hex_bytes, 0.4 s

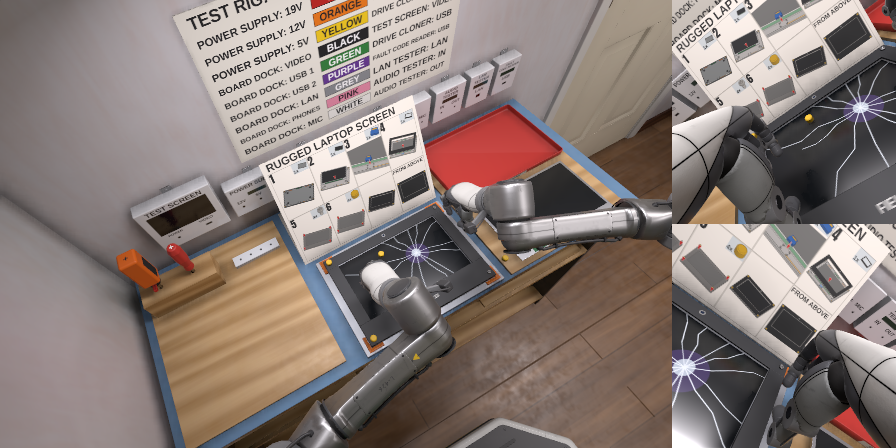R 217 853 526, 1 100 0, -47 0 88, 13, tips 16 30 122, 18 72 124, 7 47 80, -11 43 71. L 23 849 339, 0 100 2, 50 2 -87, 34, tips 14 -16 125, 16 -85 127, 6 -47 80, -11 -44 71. Base. Camera 1726, -9 85 53, 99 10 0

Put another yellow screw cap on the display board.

C448A37BE800800800E068008008008008008008008008008008008004E3AE78588007F984AAA1800800800800800800800800800800800800800800800
